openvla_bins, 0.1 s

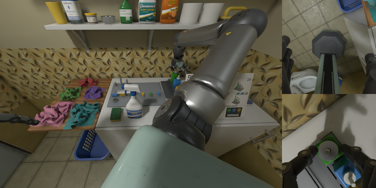R 308 -204 818, 26 35 90, 87 32 -38, 40, tips 0 -30 145, 23 93 137, 0 28 146, -23 97 134. L -392 136 262, 0 74 68, 49 -59 64, 126, tips 0 76 145, 23 -74 147, 0 -74 147, -23 -74 147. Base. Head -61 42. Camera 1409, 0 -74 -68

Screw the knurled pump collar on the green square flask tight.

129 128 128 129 108 109 81 128 128 128 128 128 128 128 128 128 128 128 128 128 128 128 128 128 128 255 128 128 128 128 128 128 128 128 128 128 128 128 128 128 128 128 128
